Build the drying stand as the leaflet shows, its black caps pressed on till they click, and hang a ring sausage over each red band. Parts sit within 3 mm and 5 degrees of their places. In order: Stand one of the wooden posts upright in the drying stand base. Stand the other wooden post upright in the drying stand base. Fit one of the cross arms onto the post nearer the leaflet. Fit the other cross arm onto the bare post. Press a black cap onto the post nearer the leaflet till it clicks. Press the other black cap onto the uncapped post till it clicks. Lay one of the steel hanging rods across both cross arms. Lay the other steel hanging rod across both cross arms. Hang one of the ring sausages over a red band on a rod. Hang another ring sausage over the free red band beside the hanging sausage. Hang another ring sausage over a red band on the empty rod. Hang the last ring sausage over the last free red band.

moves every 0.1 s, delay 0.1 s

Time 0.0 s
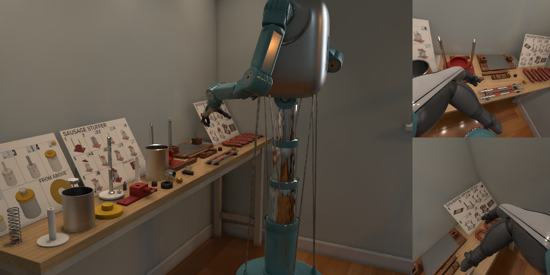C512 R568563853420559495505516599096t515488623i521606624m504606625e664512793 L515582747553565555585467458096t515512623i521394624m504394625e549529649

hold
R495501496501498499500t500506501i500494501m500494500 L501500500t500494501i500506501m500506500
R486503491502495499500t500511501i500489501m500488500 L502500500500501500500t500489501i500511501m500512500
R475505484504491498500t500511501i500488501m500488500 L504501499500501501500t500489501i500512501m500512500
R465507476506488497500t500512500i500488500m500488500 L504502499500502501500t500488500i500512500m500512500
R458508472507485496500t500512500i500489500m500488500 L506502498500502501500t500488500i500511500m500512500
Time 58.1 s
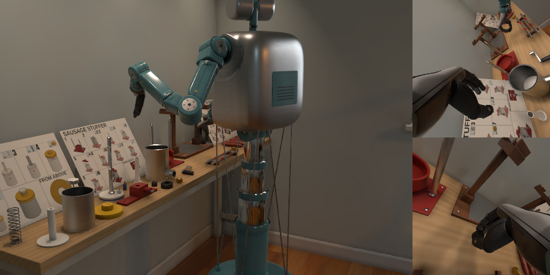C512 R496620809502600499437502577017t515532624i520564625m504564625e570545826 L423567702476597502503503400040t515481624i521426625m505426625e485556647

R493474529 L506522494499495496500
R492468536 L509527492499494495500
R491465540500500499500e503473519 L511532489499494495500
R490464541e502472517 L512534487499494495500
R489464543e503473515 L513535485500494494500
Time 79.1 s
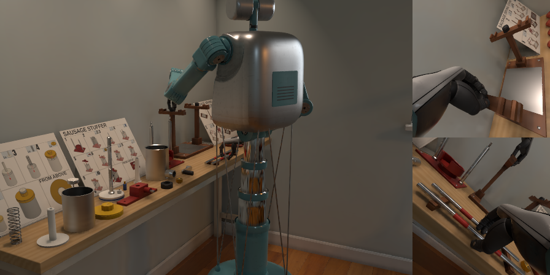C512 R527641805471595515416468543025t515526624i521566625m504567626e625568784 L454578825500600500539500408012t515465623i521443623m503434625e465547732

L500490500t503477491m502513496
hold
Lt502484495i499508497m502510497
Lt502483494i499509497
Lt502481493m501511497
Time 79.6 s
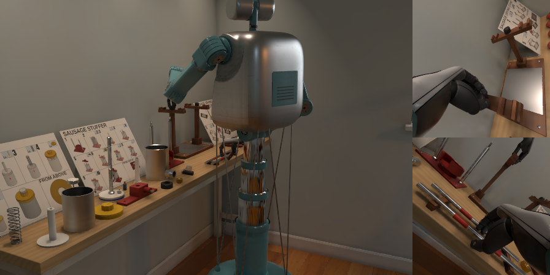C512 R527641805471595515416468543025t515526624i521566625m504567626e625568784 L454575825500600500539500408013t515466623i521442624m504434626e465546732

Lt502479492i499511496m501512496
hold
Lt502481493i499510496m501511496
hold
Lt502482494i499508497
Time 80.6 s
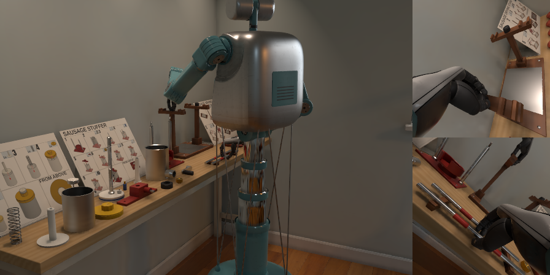C512 R527641805471595515416468543015t515532624i521562625m504562626e625568784 L454577825501600500539500408015t515468623i522441624m503433626e465546732

Rt500504500i500495500m500494500 Lt500502500i500498500m500498500
Rt500505500i500495500m500499499 Lt500506500i500493500m500495499
Rt500500499i500495500 Lt500512500i500487501m501491499
Rt500507497i500496498m500496498 Lt500510501i500488501m501494500
Rt501514495i499493497m500493498 Lt500507501m501498500
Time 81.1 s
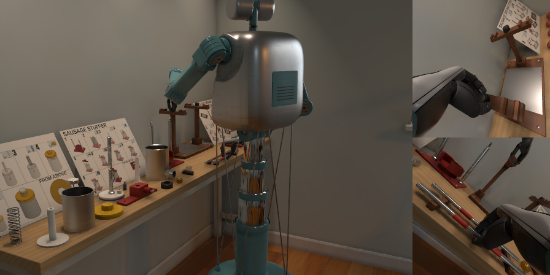C512 R527641805471595515416468543009t515534624i521557626m504558625e625568784 L454577825501600500539500408036t515478624i522430625m504425625e465546732

Rt502520493i499490495m500492497 Li500496500
hold
R500498500 L499499499
R500489500 L499494500
R499477501 L500487500
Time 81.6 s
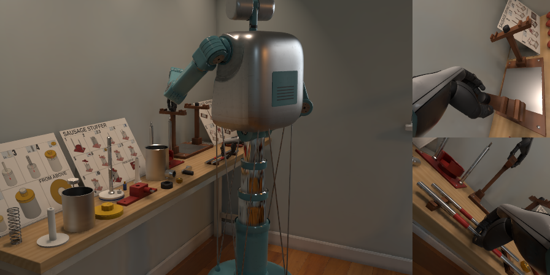C512 R527639805471595515416468543006t515535624i521556625m504557625e626567785 L454577825501600500539500408040t515481625i522426625m504426625e465546732

R496463503500500501500 L501478500
R492453506e508489528 L502472499
R485451511e499490532 L507474491503503501500
R479453517500500501500e490493532 L515481482506506501500e488506479
R474455520e484495530 L522491474507508501500e488513469
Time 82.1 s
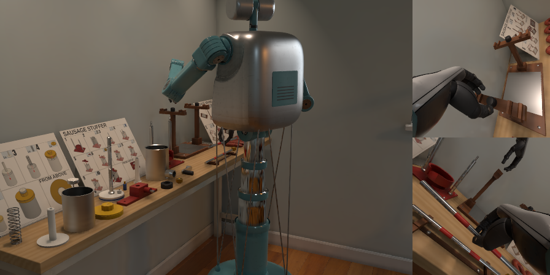C512 R521616809470594515416466543006t515535624i521557625m504556625e627563799 L457565821499600505535504406040t515481625i522426625m504426625e461545729

R473455520501500501500e480496528 L526498471508508501500
R472456522501500502500e477495527 L528500471507507500500
R472457523e475495526 L529498472507505500500
R471457523e472494525 L529495473506504500500
R470458523501500501500e470493524 L529493474505503500500
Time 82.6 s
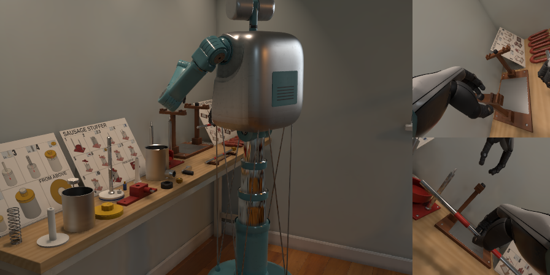C512 R508596820468594516417465543006t515535624i521557625m504556625e618561810 L470563808499599517525517405040t515481625i522426625m504426625e460553715

R469459524501500502500e468490523 L528493474504502500500
R469460525 L527496474504501500500
R468461525501500501500 L523506474504501500500
R467464526 L516518473504502501500
R464468528501500501500 L507528476503503501500
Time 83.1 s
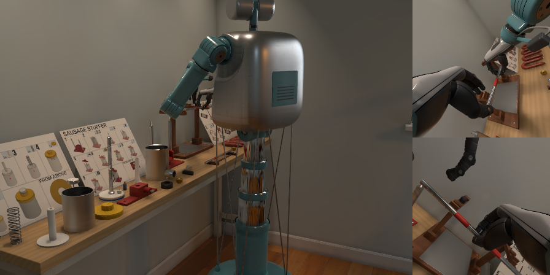C512 R491574833467593517418463543006t515535624i521557625m504556625e600555822 L483563795499597526522525406040t515481625i522426625m504426625e464559704

R462473531 L501533480502503501500
R460480533501500501500 L497536484502502501500
R459486535501500502500 L494536486501502502500
R459493535 L492537487501502502500
R459499535501500502500e463479503 L492535489501502501500
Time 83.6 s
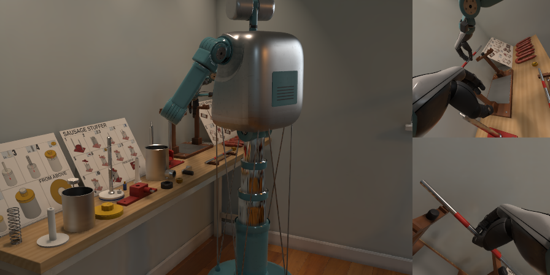C512 R470563850465592518418461542006t515535624i521557625m504556625e580547828 L483580785497596529517529406040t515481625i522426625m504426625e467562683

R463508531 L492531491501502501500
R471516526t500518494m501494498 L493526493501502501500
R484522515 L494520494
R495522506 L496515495500501501500
R500516500 L498508498
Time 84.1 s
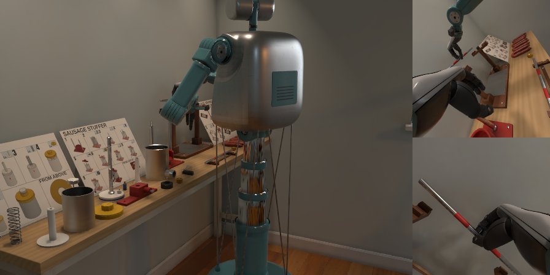C512 R455571862464592518418460542006t515536624i521557625m504557626e563539826 L479595781496595531513531406040t515481625i522426625m504426625e468561672

R501506500
L500500500
hold
hold
hold
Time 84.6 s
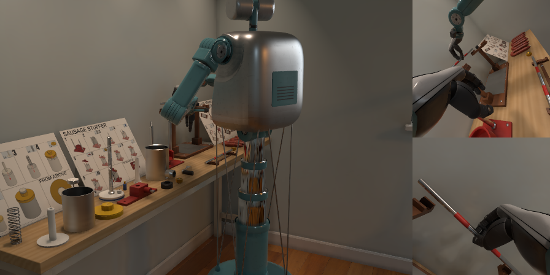C512 R455572862464591519419459542006t515536624i521557625m504557626e563540826 L479596781496595531513531406040t515481625i522426625m504426625e468561672

hold
R500503500501500500500
R500506499503501499500
R500507499504501498500
R499507499503501498500
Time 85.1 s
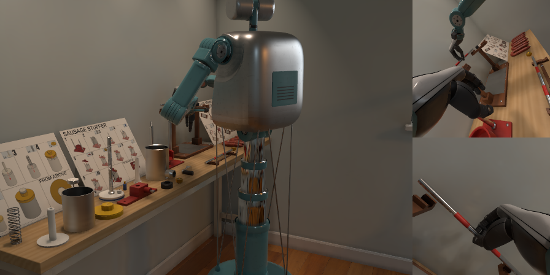C512 R455574862465591522418459541006t515536624i521557625m504557626e562541825 L479596781496595531513531406040t515481625i522426625m504426625e468561672

R499508499502500499500
R500509499
R501509500
R500507500
R500504500
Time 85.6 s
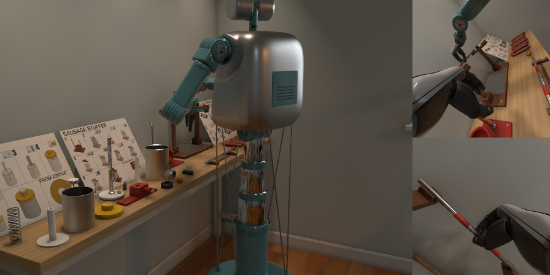C512 R455579862466591524418459540006t515536624i521557625m504557626e562543823 L479596781496595531513531406040t515481625i522426625m504426625e468561672

hold
hold
hold
R500500500t501509497i500495498m500496498 Lt500493500i500504501m500505500
Rt499500500i500499500m500499500
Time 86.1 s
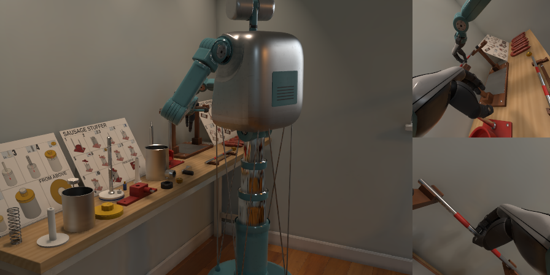C512 R455579862466591524418459540006t515536624i521557625m504557626e562543823 L479596781496595531513531406038t515479625i522426625m504427625e468561672

Rt500499500i500501500m500501500 Li500505500m500505500
Rt500499500i500502500m500502500 Li499502500m500501500
Rt500499500i500502500m500503500 Lt501493498i499506498m500503499
Rt500498500i500503500m500503500 Lt500499500i500503500m500502500
Rt500492499i500508500m500509499 Lt500495499i500503499m500502499
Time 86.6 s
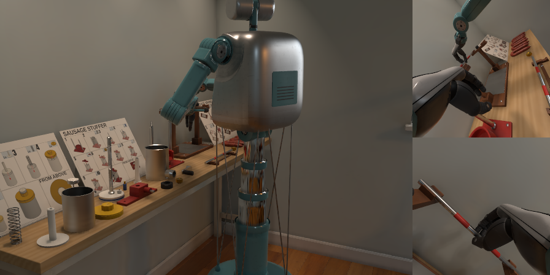C512 R455579862466591524418459540011t515533625i521560625m504560626e562543823 L479596781496595531513531406024t515471624i521433625m504432625e468561672

Rt500487500i500514500m500513499 Lt501492498i500505499m500503499
Rt500489500i500511500 Lt500502500i500499500m500501500
Li500498501m500500501
Lm500499501
hold
